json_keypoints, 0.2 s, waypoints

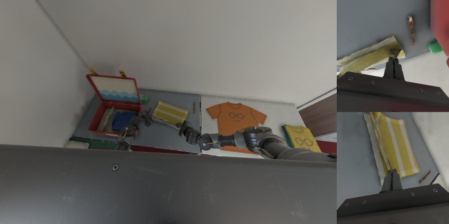R 451 -70 69, 65 29 -70, 76 -32 57, 3. L 518 145 68, 65 -33 -69, 70 62 36, 3. Base. Head 3 61. Camera 116 3 862, 48 3 -88, 5 -100 0
{"right": {"points": [372.6, -104.9, 152.8, 442.0, -66.4, 62.1, 459.2, -73.7, 75.0]}, "left": {"points": [440.0, 184.8, 150.8, 525.6, 152.5, 72.3, 509.8, 138.5, 64.1]}, "base": [0.0, 0.0, 0.000], "head": [0.053, 1.066]}

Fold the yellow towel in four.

{"right": {"points": [368.6, -103.2, 139.3, 438.9, -67.4, 48.3, 454.0, -73.4, 59.9]}, "left": {"points": [438.5, 188.0, 135.8, 522.4, 154.7, 56.1, 507.5, 141.9, 48.5]}}
